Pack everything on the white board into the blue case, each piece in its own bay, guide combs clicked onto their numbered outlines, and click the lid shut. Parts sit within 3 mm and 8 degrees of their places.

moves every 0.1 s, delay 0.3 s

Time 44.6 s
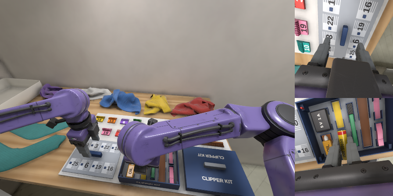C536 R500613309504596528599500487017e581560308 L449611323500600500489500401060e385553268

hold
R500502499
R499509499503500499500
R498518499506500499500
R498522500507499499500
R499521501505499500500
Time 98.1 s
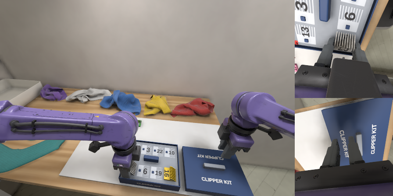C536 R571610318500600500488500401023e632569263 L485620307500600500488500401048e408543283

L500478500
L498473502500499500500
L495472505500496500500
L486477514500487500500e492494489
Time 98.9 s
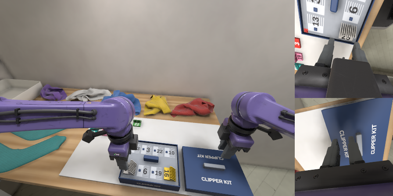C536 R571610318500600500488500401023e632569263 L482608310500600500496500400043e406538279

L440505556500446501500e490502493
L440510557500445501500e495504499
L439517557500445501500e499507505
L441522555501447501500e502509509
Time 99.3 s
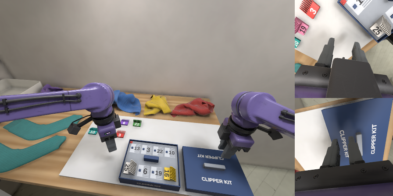C536 R571610318500600500488500401023e633569263 L468607323500600499541499409043e401538275

L445524551501451501500e505511513
L456521541501461501500e506510513
L471515528501474501500e505508510
L484509516501485501500
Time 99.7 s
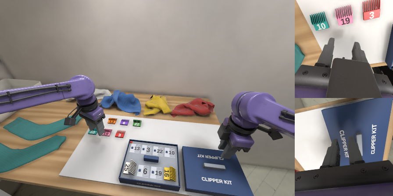C536 R571610318500600500488500401023e633569263 L445613344501600499591499458043e400540275

hold
hold
hold
hold
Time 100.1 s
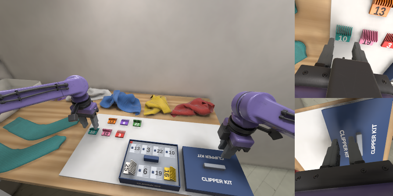C536 R571610318500600500488500401023e633569263 L435617353500600499599500486043e401543279

L500508500500500500508
L500515500
L499521500
L499522500
L500519500
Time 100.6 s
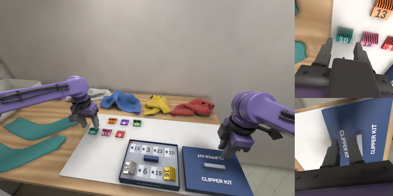C536 R571610318500600500488500401023e632569263 L435618354500600500599500488051e401544280

L500515499
L501509499
L500504500
hold
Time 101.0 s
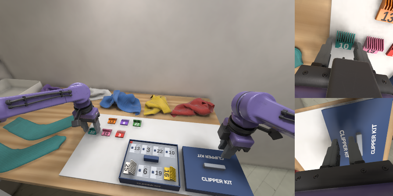C536 R571610318500600500488500401023e633569263 L435626354500600499599500488051e402546281

hold
L500500500
hold
L500500500500500500484
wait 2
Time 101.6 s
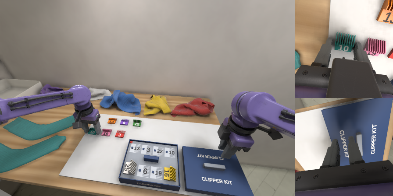C536 R571610318500600500488500401023e632569263 L435628354500600500599500488051e401547281

hold
L500496500
L500490500
L500479500
L500467500e499490493
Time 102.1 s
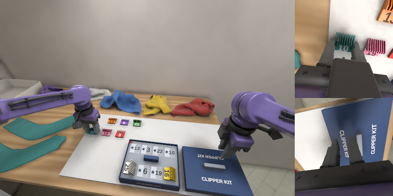C536 R571610318500600500488500401023e632569263 L435628354500600500599500488040e402547282

L503459498500502500500e500488492
L508457497500504500500
L522465491500512500500
L543476485500522500500
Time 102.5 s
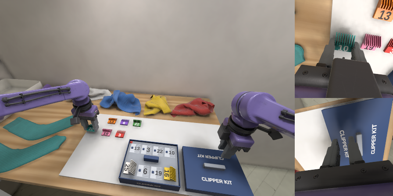C536 R571610318500600500488500401023e632569263 L435622354500600500599500488040e402544280

L562487478500532500500e515492505
L576495473500538500500e520495511
L582499471500542500500e525498514
L584500469499543499500e531499517
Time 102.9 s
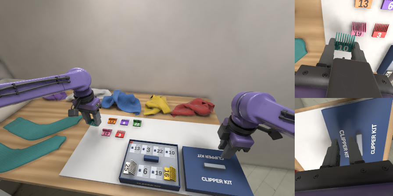C536 R571610318500600500488500401023e633569263 L444609351500600500596500472040e403540278

L585500469499544499500e536501519
L585500469499544499500e541503520
L586500469500544499500e545505520
L586500469500544499500e550508519
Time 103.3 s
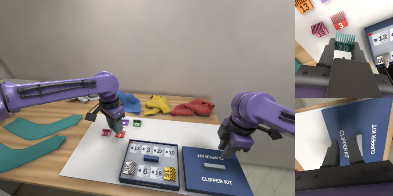C536 R571610318500600500488500401023e632569263 L471608342499600500572501430040e412538282

L583500470500543499500e553510517
L579501472500540499500e554512513
L565505477500533499500e546514510
L545513484500523499500
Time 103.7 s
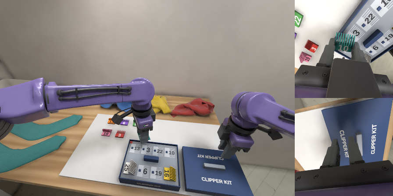C536 R571610318500600500488500401023e632569263 L500608332499600500527500404040e427540289

L525517492500513499500
L510516497
L503510500
L500505500
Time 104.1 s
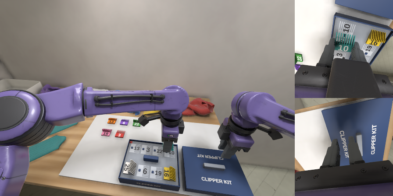C536 R571610318500600500488500401023e632569263 L520609325499600500493500400040e443544294

L500502500
hold
hold
L500505500501500500490
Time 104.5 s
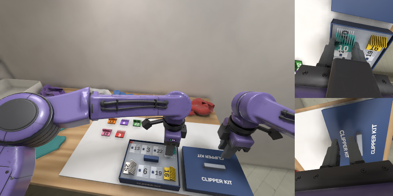C536 R571610318500600500488500401023e632569263 L523614324500600500488500401040e445546295

L500510500
L500514500
L499514500
L499513500
L500512499
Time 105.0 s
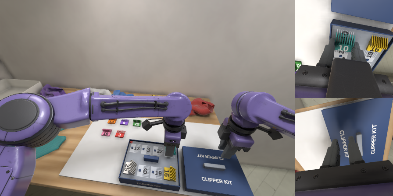C536 R571610318500600500488500401023e632569263 L523615324500600500488500401040e445546295

L500512500
L500513499e499509504
L500514499e499509504
L500512500
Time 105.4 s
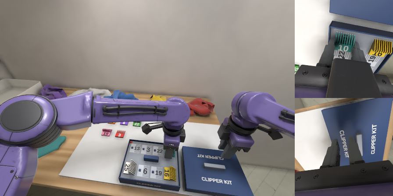C536 R571610318500600500488500401023e632569263 L523619324500600501488500401039e445548296

L500506500
L500501500
L500500500
hold
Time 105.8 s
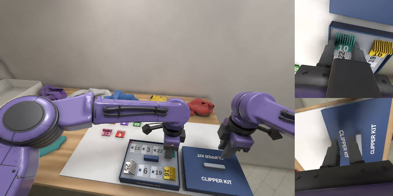C536 R571610318500600500488500401023e633569263 L523620325500600501488501401039e445549297

hold
hold
hold
L500500500499500500510
L500500500499500500504
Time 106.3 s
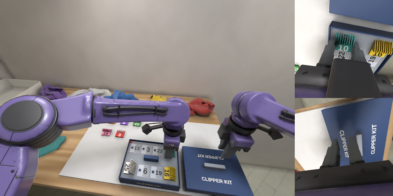C536 R571610318500600500488500401023e632569263 L523620324500600501488501401039e445548296

L500498500
L500494500
L500487500
L500480500
L498476502500498500500
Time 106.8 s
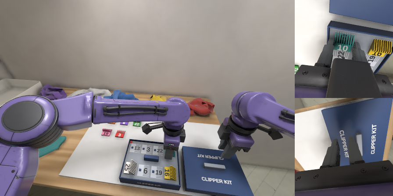C536 R571610318500600500488500401023e632569263 L523620324500600500488500401043e445548296

L495474506500494500500e496490495
L486478517500483500500e493491496
L475487532500467500500e490492496
L463495546500453500500e489493497
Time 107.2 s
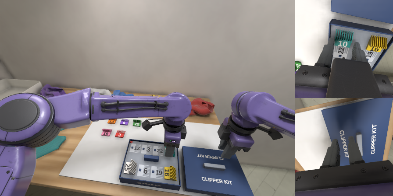C536 R571610318500600500488500401023e632569263 L522614324500600500489500401043e445546294

L456500556500443500500e490496498
L452504561500438500500e493500500
L450509562500436500500e498506504
L451515561500437500500e502512506
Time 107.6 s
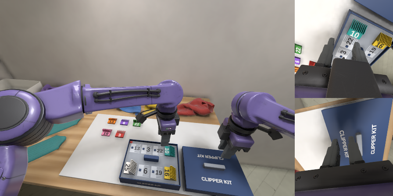C536 R571610318500600500488500401023e632569263 L515609333500600500520500402043e442543293

L454520558501440500500e505518509
L462520548501450501500
L473515533501465501500
L485509518501481501500
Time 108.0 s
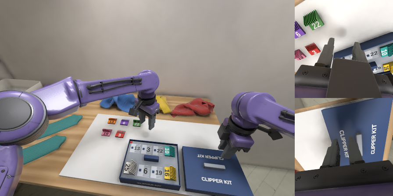C536 R571610318500600500488500401023e632569263 L499611353500600499581499441043e441544294

L494504508501492500500
hold
hold
L500500500500500500500
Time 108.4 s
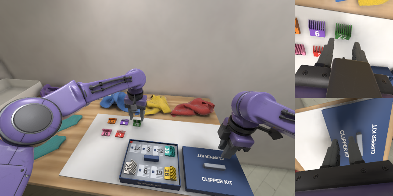C536 R571610318500600500488500401023e632569262 L488616366500600500599500485043e443550296

hold
L500501499500500500508
L500508500
L500517500
L500523500
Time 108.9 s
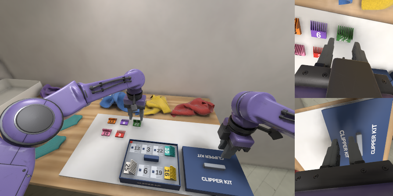C536 R571610318500600500488500401023e632569263 L487617367500600500599500488043e443550297

L501524500
L500521500
L500516499
L500509499
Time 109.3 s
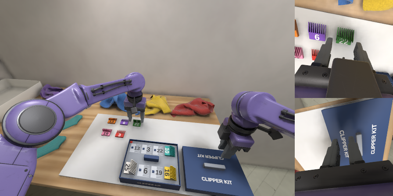C536 R571610318500600500488500401023e632569263 L487621367500600500599500488051e443552297

hold
L500501500
hold
hold
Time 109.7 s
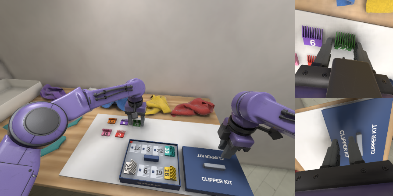C536 R571610318500600500488500401023e632569263 L488627367500600500599500488051e443554298

L500500500500500500484
hold
hold
hold
L500496500
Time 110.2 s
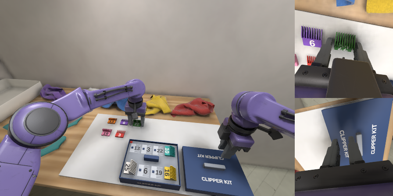C536 R571610318500600500488500401023e632569263 L488627367500600500599500488043e443554298

L500490500500500500495
L500479500
L500467500
L501459498500502500500e499486495
L503457494500506500500e497485494
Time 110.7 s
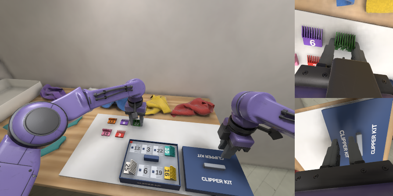C536 R571610318500600500488500401023e632569263 L488627367500600500599500488040e443553298

L508464484500517500500
L516476469500533500500
L523487455499547500500
L529495446499557500500e481486492
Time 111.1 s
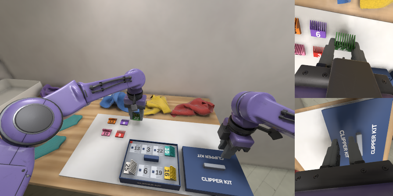C536 R571610318500600500488500401023e632569263 L488614367500600500599500485040e443549296

L531498441499562500500e482492495
L532500440500565500500e485497498
L531500441500564500500e489501499
L530500443500560500500e494503501
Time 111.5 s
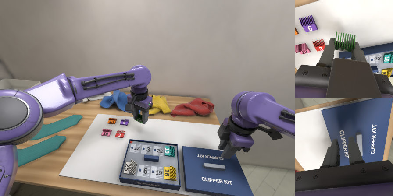C536 R571610318500600500488500401023e632569263 L494608356500600500586500449040e438542293

L525505453499549500500e497508504
L517513467499535500500
L510517482499520500500
L504516492
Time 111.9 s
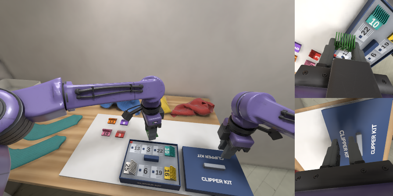C536 R571610318500600500488500401023e632569263 L506608334500600501520501402040e434542292

L501511497
hold
hold
hold
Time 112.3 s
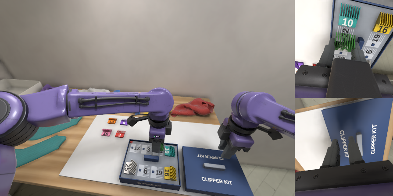C536 R571610318500600500488500401023e632569263 L511613326500600500488500401040e434545294

hold
L500505501500500500490
L500510501500499500500
L500513501
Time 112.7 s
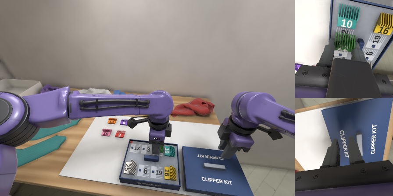C536 R571610318500600500488500401023e632569263 L511614325500600500488500401040e434545294

L500513501
L500512500
L500512500
L500512500
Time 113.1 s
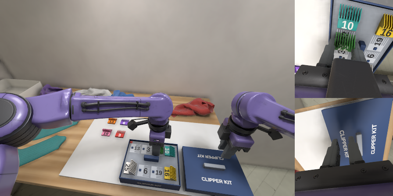C536 R571610318500600500488500401023e632569263 L511617326500600500489500401039e434546294

L500513500
hold
L500512500
L500506500
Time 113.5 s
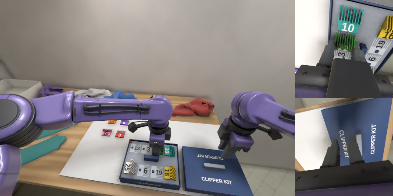C536 R571610318500600500488500401023e633569263 L511620326500600500489500401039e435547296

L500501500e498503501
L500499500
hold
hold
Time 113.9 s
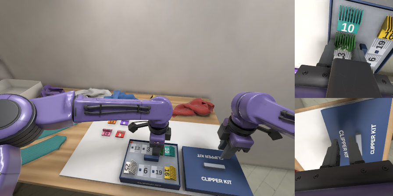C536 R571610318500600500488500401023e633569263 L511620326500600500489500401039e435547296

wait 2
L499499500500500500510
L499499500500500500504
hold
L500496500
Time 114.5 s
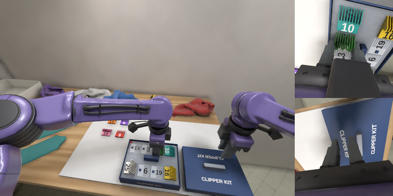C536 R571610318500600500488500401023e632569263 L511620326500600500489500401039e434548295

L500491500
L500483500
L500476500
L497473502500497500500
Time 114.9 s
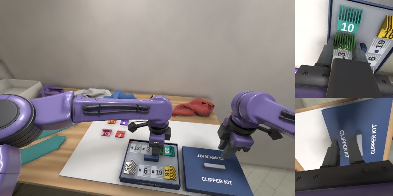C536 R571610318500600500488500401023e632569263 L511619326500600500489500401043e434548295

L491474504500493500500
L476482511500482500500e483490492
L460491518500470500500e474491490
L444497526500458500500e466491487
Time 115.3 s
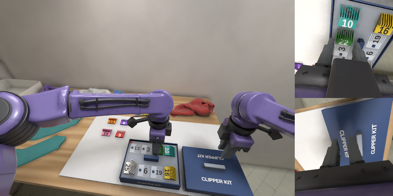C536 R571610318500600500488500401023e632569263 L510612326500600500490500401043e434544293

L435500530500450500500e464490485
L430502532500446500500e465491484
L428506532500445500500e468494485
L427512532500445500500e472498487
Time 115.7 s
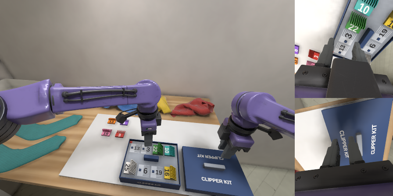C536 R571610318500600500488500401023e632569263 L499608331500600500519500402043e427540290

L428518532500446500500e477501490
L434521530500449501500e482504494
L442521527500456501500
L459516519500468501500
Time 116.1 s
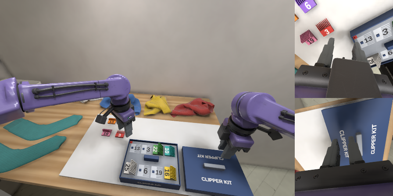C536 R571610318500600500488500401023e632569263 L475610342501600500574500433043e415538285

L475510512500480500500
L488504505
hold
hold
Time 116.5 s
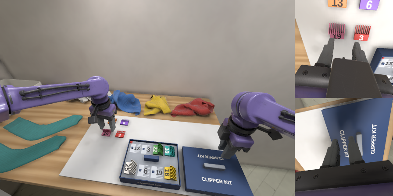C536 R571610318500600500488500401023e633569263 L455617351500600500598500481043e410540283

hold
L500508500500501500508
L499515500
L499522499
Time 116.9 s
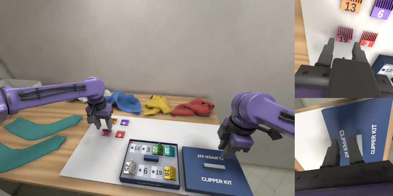C536 R571610318500600500488500401023e632569263 L452618352500600500599500489043e410540283

L499523500
L500520500
L500515500
hold
